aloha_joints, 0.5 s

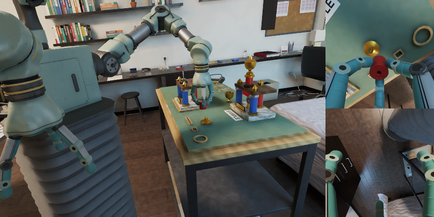R joints 96 38 -74 130 -119 127 139, 354 -146 234, 0 0 -100, 0 100 0, 142, tips 0 -82 147, 71 41 147, -71 41 147. L joints -6 119 -22 114 -88 62 -58, 323 519 135, 1 0 -100, 59 -81 1, 28, tips 0 21 146, 20 -11 146, -20 -12 146. Torso joints 384. Base. Camera 749 -233 463, -63 69 -37, 76 64 -10
[-0.111, 2.069, -0.389, 1.984, -1.538, 1.086, -1.004, 0.20, 0.000, 0.021, 0.146, 0.020, -0.011, 0.146, -0.020, -0.012, 0.146, 1.669, 0.668, -1.293, 2.275, -2.075, 2.215, 2.433, 1.00, 0.000, -0.082, 0.147, 0.071, 0.041, 0.147, -0.071, 0.041, 0.147, 0.384, 0.000, 0.000, 0.000]

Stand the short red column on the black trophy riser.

[0.324, 2.254, -0.879, 1.910, -1.332, 1.165, -1.479, 0.09, 0.000, 0.010, 0.142, 0.007, -0.004, 0.140, -0.007, -0.004, 0.140, 1.668, 0.668, -1.295, 2.274, -2.077, 2.215, 2.432, 1.00, 0.000, -0.082, 0.147, 0.071, 0.041, 0.147, -0.071, 0.041, 0.147, 0.385, 0.000, 0.000, 0.000]
